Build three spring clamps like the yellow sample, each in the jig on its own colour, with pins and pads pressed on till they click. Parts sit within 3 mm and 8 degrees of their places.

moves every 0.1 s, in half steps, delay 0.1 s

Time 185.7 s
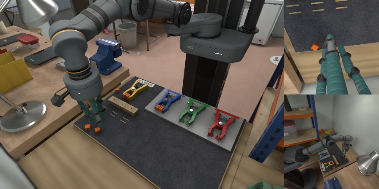C540 R454615349500600500600500494032e492535393

hold
hold
hold
R500512492
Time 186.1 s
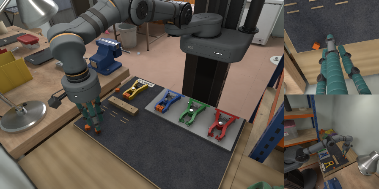C540 R453615348499600500600501493032e492536393

R499524486500498500500
R499532489
R500532494
R500530500
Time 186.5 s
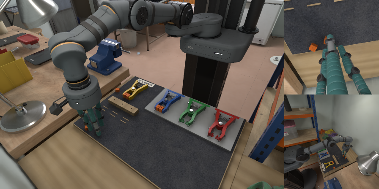C540 R453620346499600500600501494032e492539391

R500524500
R500516500
R500508500
R500502500
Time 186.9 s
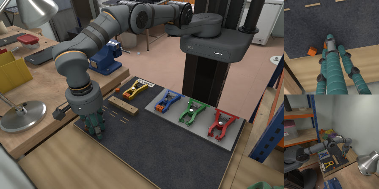C540 R453625346499600500600501493032e491542390

hold
hold
R500500500500500500477
hold
hold
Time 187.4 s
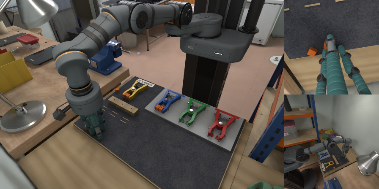C540 R453625346499600500600501494031e491542390

hold
hold
hold
hold
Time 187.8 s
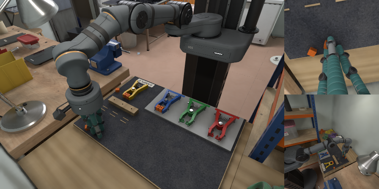C540 R453625346499600500600501494022e491542391

hold
hold
hold
R500486500
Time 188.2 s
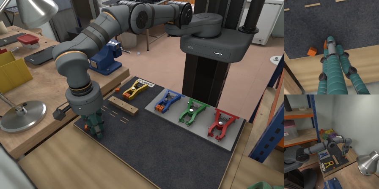C540 R453625346499600500600501494022e491542391

R503472500497498497500
R518468500488492487500e489484525
R540474503479486473500e480486546
R571480504470482465500
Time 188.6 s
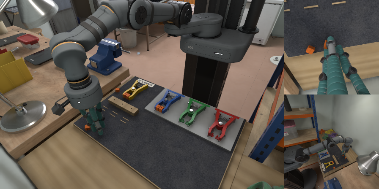C540 R457619346509599492600491500022e490538396

R601486504464478460500
R622490502459476458500
R632494500457478459500
R636500501454480459500
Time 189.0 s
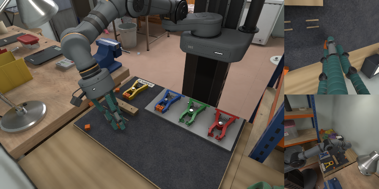C540 R478617346535589472593469519022e489534407

R632504502454482462500e512532553
R625510501454482464500
R609514501456486469500
R578524500465490476500
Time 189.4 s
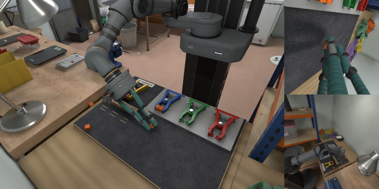C540 R505619347561564452579458544022e492539419

R545528500476494484500
R520520502
R507508501
R501502501500500500500
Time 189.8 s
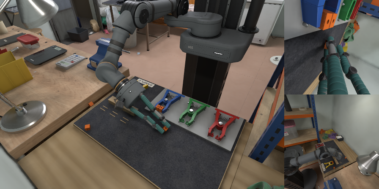C540 R514623347568550446573457553022e493548420

hold
hold
R500500500500500500510
R500500500500500500508
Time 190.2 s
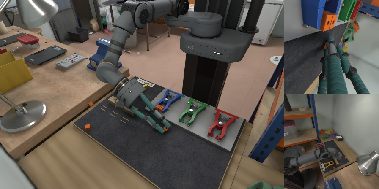C540 R514623347568550446573457553022e493548420

hold
hold
hold
hold
R500488500
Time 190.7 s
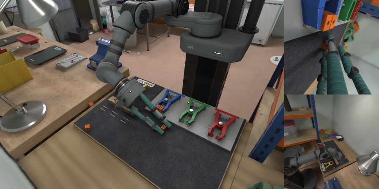C540 R514623347568550446573457553030e493548420

R500476500500498503500
R500474500500492518500
R500478500499484534503
R499480501500476548500
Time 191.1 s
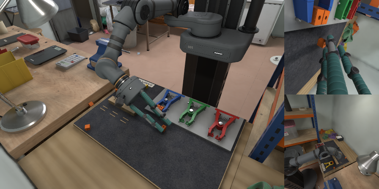C540 R514619347566554448574462555030e494543421

R497484503502468558500
R496488504504458565500e557436487
R495494506508452569500
R493498505514446569500
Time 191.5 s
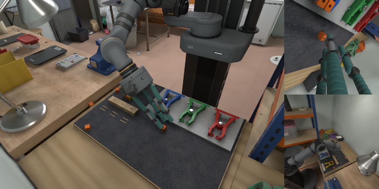C540 R514616348549578462569492572033e504529419

R495504503519442565500
R494512500522444557500
R496518502522450547500
R496524502520464534500
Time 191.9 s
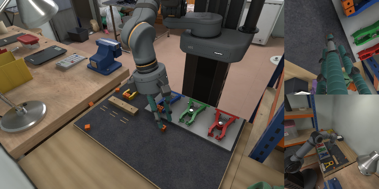C540 R512616348517598486534507594033e517521409

R497524503515476522500
R497516503508488512500
hold
hold
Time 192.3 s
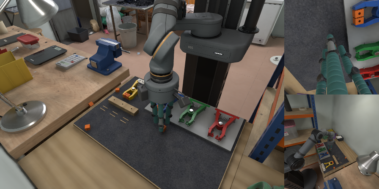C540 R512620348500600499514501599033e523522402

R500502500
hold
R501510501501502499500
R501516501
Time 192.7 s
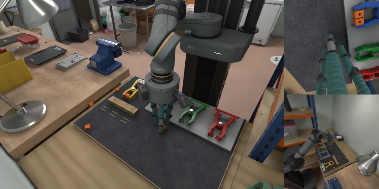C540 R512621348500600499514501599033e523522401

R500516500500502500500
R500512500
R500508503
hold
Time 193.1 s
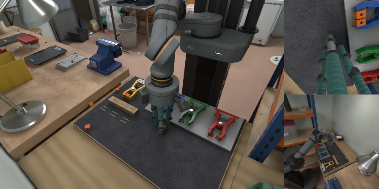C540 R512624348500600499515501599033e522524401

R500502500
R500502500500500500476
hold
hold
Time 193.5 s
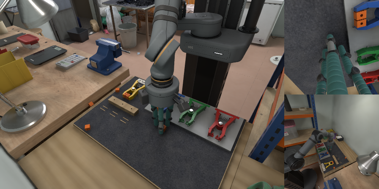C540 R512624349500600499515501599031e522524401

hold
hold
hold
hold
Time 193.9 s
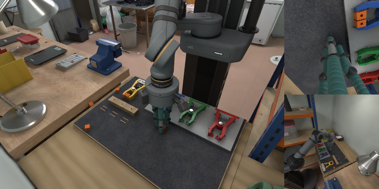C540 R512624349500600499515501599022e522524401

hold
hold
hold
R501488499
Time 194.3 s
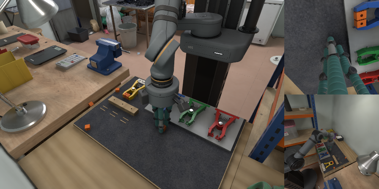C540 R512624349500600499515501599021e522524401

R504474501e503490508
R522468509e514482515
R543470517500498500500e525476520
R567474525e538472529
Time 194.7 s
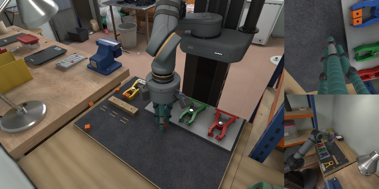C540 R515619350500600499515501599021e526520404

R577480528
R564494525
R543506517501498499500
R522508509
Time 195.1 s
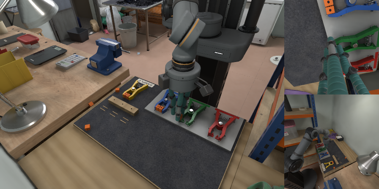C540 R528616355499600499514501599021e532516408

hold
R500500500
hold
hold
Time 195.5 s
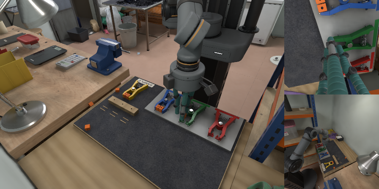C540 R531617356500600499513501599021e533516409

hold
R500502500
R500504500
R500506500
R500508500
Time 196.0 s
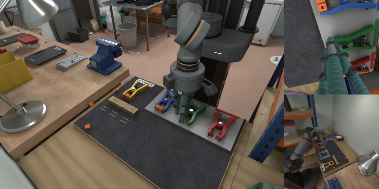C540 R531617356500600499513501599021e533516408

R500508500
R500508500
R500508500
R500510500
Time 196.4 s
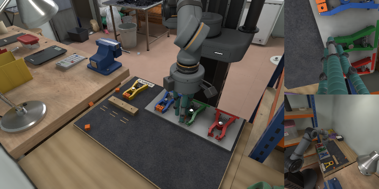C540 R531619356500600499513501599021e533517408

R500510500
R500508500
R500506500
hold
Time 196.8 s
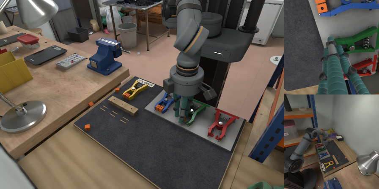C540 R531621356500600499513501599021e533518407

hold
R500506500
R500512500
R500516500
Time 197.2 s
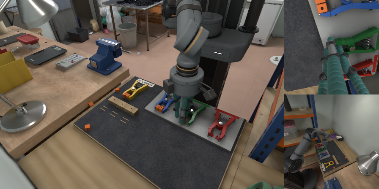C540 R531621356500600499513501599021e533518407

R500520500
R500526500
R499530499
hold
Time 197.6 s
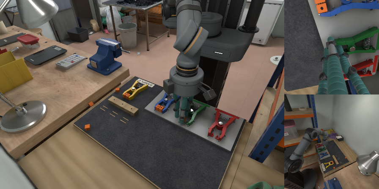C540 R531622356500600498513502599021e533519407

hold
hold
R500516500
R500504500503498500510
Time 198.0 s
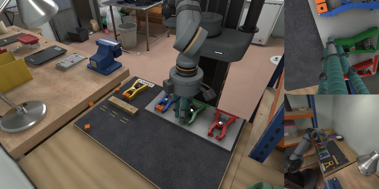C540 R531622356501600498514502599021e533519407

R500500500503498500508
hold
hold
hold
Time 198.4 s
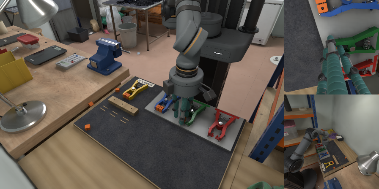C540 R531622356501600499513500599029e533519407

hold
hold
hold
R500488500
R499474499
